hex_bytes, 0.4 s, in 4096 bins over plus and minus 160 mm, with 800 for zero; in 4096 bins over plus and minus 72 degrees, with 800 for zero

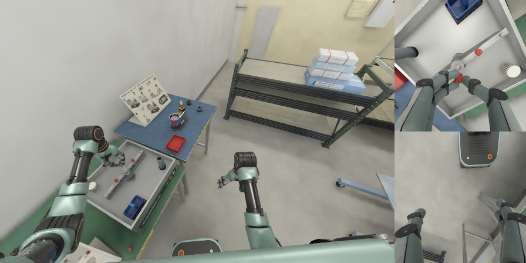R 191 707 277, 0 100 0, -100 0 -7, 126, tips 0 -75 146, 12 74 147, -12 74 147. L -411 629 347, 4 100 1, -89 4 -46, 4, tips 0 11 144, 12 -10 146, -12 -9 146. Base. Camera 1661, 0 74 68, 100 0 0

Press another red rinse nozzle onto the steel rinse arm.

8007FC8018008008000008008008008008008008008008006415848827E57EE637FFF800800800800800800800800800800800800
